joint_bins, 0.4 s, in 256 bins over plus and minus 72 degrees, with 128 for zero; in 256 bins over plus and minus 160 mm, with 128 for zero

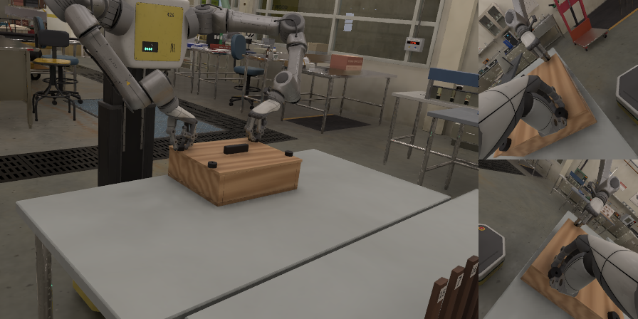R joints 84 59 -124 98 -16 24 76, 544 -164 124, -1 3 -100, -2 100 3, 18, tips 16 33 134, 27 67 135, 6 67 135, -11 45 62. L joints 80 59 -117 94 -24 26 85, 561 164 125, 0 -3 -100, -3 100 -3, 18, tips 16 -34 134, 26 -69 135, 5 -68 134, -11 -44 65. Torso joints 796. Base. Camera 1680 -980 529, -69 66 -30, 67 74 10

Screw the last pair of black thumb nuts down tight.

128 131 126 137 131 109 139 7 128 128 128 128 128 128 128 128 128 128 128 127 127 124 130 119 126 147 114 9 128 128 129 128 129 128 128 128 128 128 127 126 128 128 128 128
